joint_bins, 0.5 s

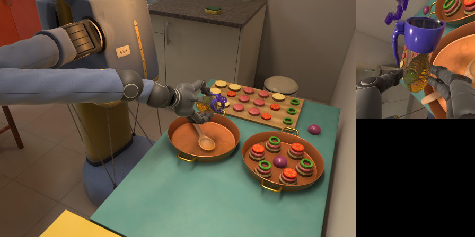R joints 120 66 -120 129 -20 21 -114, 630 -101 115, 12 85 -51, 26 -52 -81, 51, tips 0 -37 176, 15 36 178, -15 37 178. Torso joints 447. Base. Camera 1136 -894 729, -51 63 -59, 78 62 0

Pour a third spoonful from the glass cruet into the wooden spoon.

114 145 119 120 154 173 125 60 128 128 128 128 128 128 128 128 128 128 128 128 128
